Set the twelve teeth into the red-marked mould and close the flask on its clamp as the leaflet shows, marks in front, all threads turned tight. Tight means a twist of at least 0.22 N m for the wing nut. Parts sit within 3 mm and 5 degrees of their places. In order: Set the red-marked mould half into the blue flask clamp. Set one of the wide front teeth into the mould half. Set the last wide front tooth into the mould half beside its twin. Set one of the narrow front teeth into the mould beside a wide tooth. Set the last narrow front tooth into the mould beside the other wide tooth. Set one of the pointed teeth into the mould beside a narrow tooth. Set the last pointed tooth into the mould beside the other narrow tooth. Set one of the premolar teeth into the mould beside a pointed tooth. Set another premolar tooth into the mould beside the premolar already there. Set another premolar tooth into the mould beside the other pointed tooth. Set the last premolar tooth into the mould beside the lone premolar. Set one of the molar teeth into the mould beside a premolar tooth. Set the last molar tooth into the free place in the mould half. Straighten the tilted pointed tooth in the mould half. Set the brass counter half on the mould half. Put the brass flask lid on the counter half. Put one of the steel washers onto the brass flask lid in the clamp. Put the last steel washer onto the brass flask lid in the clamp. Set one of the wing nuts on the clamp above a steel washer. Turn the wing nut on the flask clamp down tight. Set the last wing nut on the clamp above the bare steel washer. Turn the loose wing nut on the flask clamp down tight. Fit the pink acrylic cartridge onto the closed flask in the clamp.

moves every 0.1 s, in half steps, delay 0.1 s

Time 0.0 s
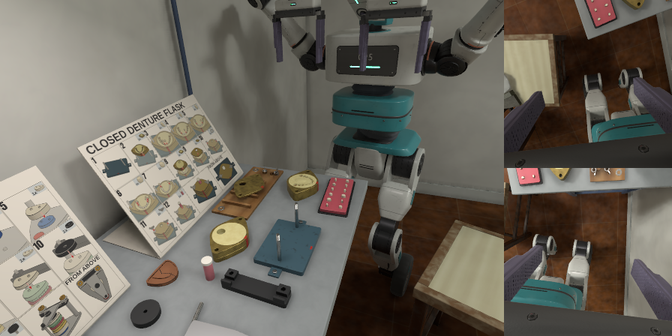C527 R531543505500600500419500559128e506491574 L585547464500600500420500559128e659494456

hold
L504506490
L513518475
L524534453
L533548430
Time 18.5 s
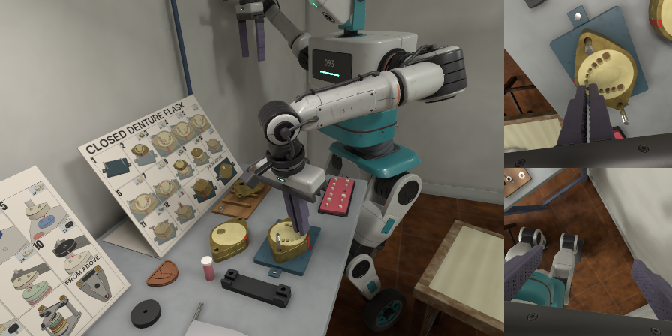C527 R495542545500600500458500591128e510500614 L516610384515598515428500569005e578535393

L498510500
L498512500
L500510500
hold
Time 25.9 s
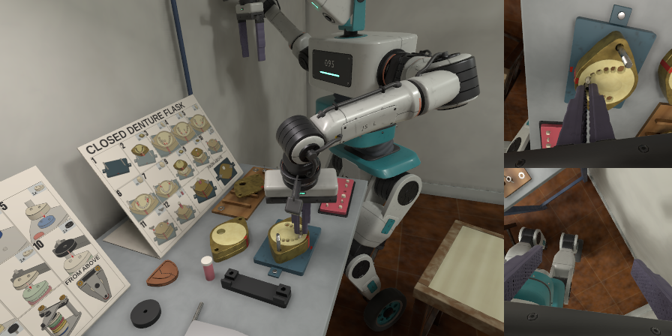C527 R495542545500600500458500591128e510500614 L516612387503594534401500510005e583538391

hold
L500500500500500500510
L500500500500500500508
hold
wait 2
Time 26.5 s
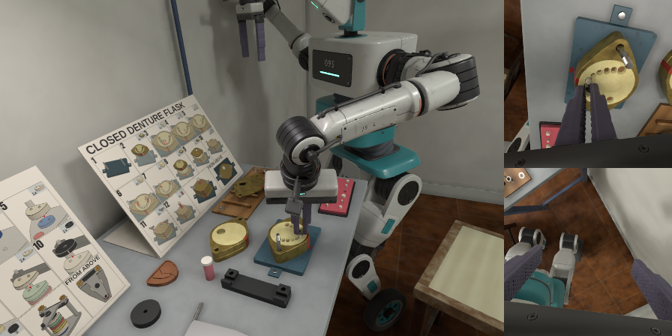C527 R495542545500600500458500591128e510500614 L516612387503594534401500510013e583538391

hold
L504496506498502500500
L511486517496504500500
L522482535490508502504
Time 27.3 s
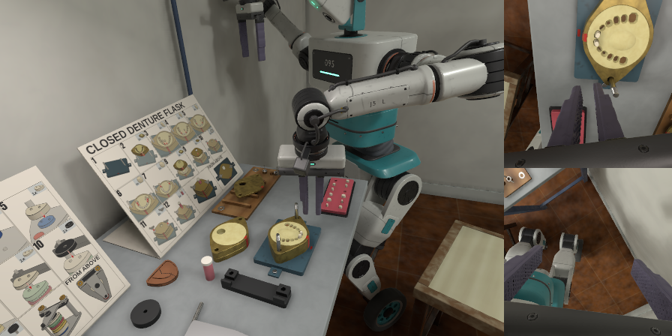C527 R495542545500600500458500591128e510500614 L529609407503599513403500526017e599533389

L558516593476522507500
L550526581480520507500
L532534550490512504500
L513534521498506500500e494518498
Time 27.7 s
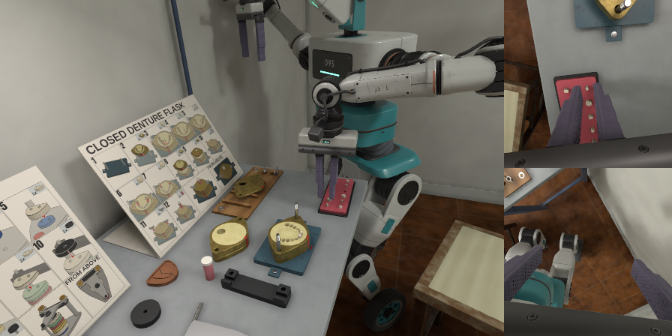C527 R495542545500600500458500591128e510500614 L538615421499600500407500537017e605534389

L504522506500502498500e498516496
hold
hold
hold
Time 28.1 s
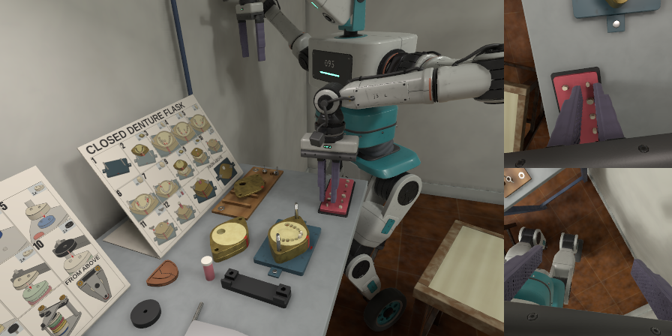C527 R495542545500600500458500591128e510500614 L538617422500600500407500538017e604536388

L500512502
L500520502500500500483
L500514500
L500506500
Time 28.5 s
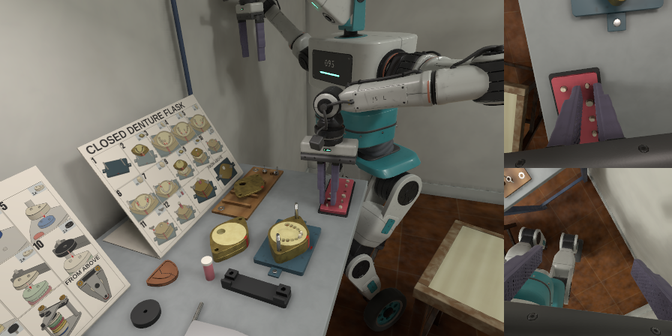C527 R495542545500600500458500591128e510500614 L538620422500600500407500538012e604537388

hold
L500500500
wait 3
L500486500
L496470496500498500500
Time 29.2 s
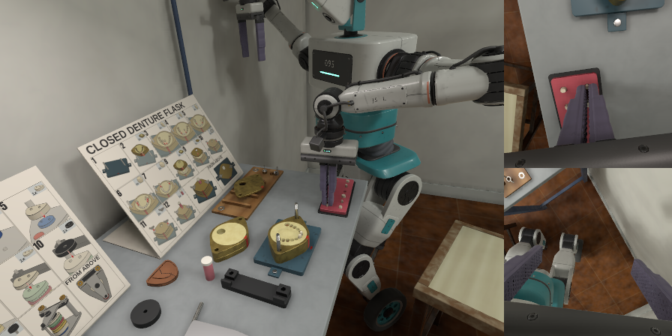C527 R495542545500600500458500591128e510500614 L538620422500600500407500538004e604537388

L489456483500490500500
L476450467500478500500
L459458442500462500500
L444472421500450500500e472482505
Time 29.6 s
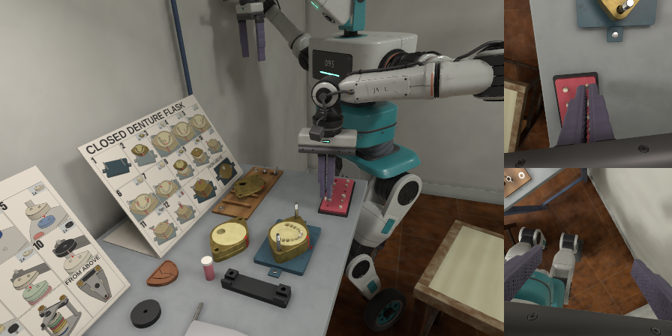C527 R495542545500600500458500591128e510500614 L532609414500600500402500521004e603534389

L438488413500444500500e464484504
L438498413498444500500e454488506
L444506421498448500500
L453510434498458502500
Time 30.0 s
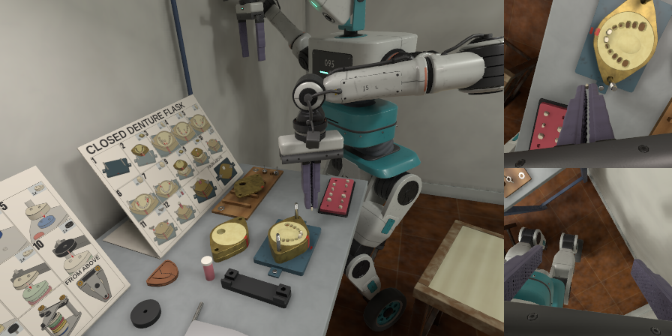C527 R495542545500600500458500591128e510500614 L519608396501600501402501479004e593532390

L470514457498472502500
L485518477498486502500
L494512492
hold
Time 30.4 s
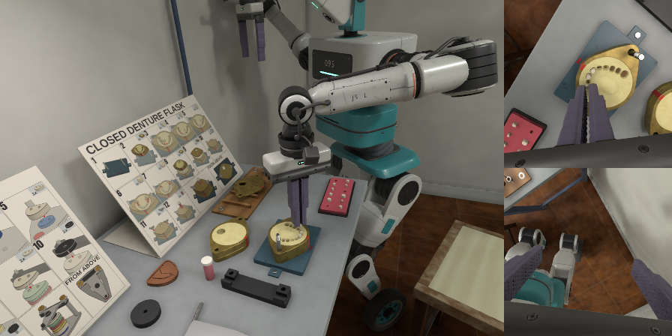C527 R495542545500600500458500591128e510500614 L515610389500600500406500466004e589533391

L500500500500500500500
hold
hold
L500506500
L500510500
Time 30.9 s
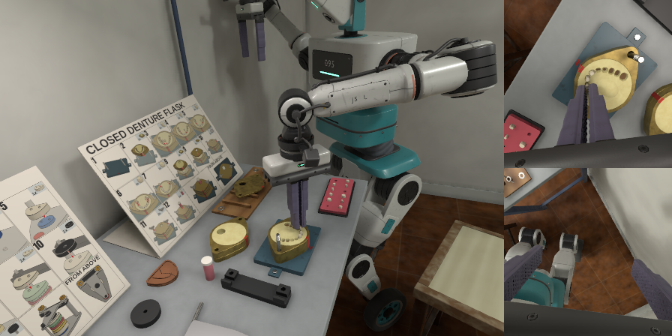C527 R495542545500600500458500591128e510500614 L515611389500600500406500466004e589533390

L500512500
L500510500
hold
L500502500
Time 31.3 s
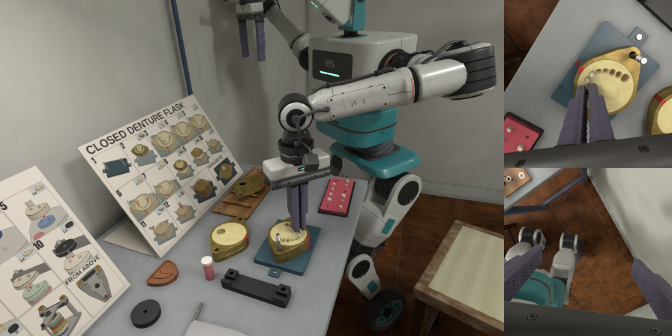C527 R495542545500600500458500591128e510500614 L515613389500600500406500466004e589534390

hold
hold
L500500500500500500510
L500500500500500500508
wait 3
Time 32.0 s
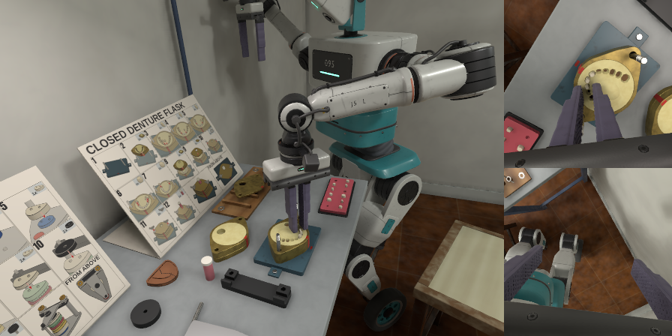C527 R495542545500600500458500591128e510500614 L515613389500600500406500466012e589534390

hold
L502494502500502500500
L506480506500504500500
L521470521500514500505
L544472544500530500500e544490496
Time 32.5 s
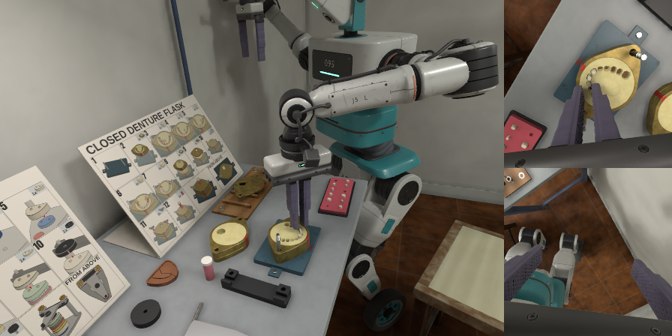C527 R495542545500600500458500591128e510500614 L518608393500600500403500474012e592533390

L565482563500542500500e558496495
L576492576500548500500
L582500580500552498500
L582508580502554498500
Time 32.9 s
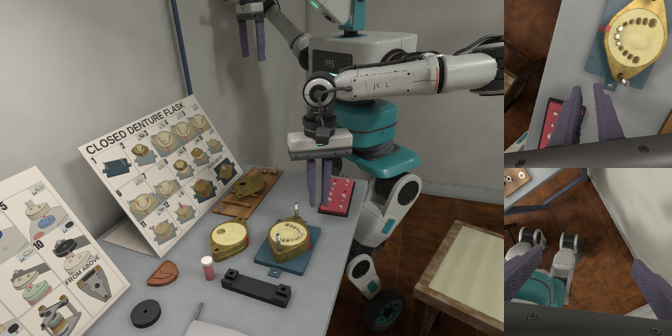C527 R495542545500600500458500591128e510500614 L533607407499600499400499506017e606534389

L575520574502550498500
L561536561502540498500
L542544542502526498500
L519540519502512498500
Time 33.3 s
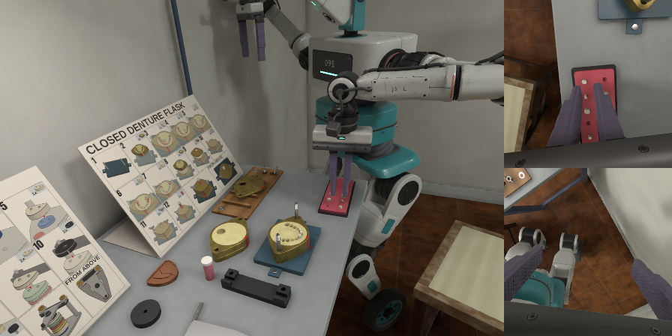C527 R495542545500600500458500591128e510500614 L546613420499600499407500536017e614540389

L506526506
L500510500
L500502500500500500500
hold
